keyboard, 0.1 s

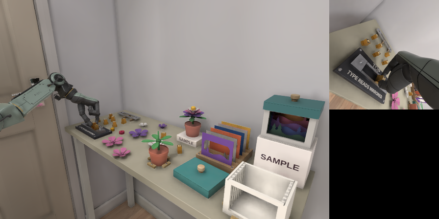R -375 364 948, 28 91 -29, 73 -1 68, 4, tips 19 40 148, 21 71 150, 8 54 75, -13 51 67. Base. Camera 419, 0 30 95, 100 1 0

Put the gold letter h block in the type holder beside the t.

> d1 f2 x4
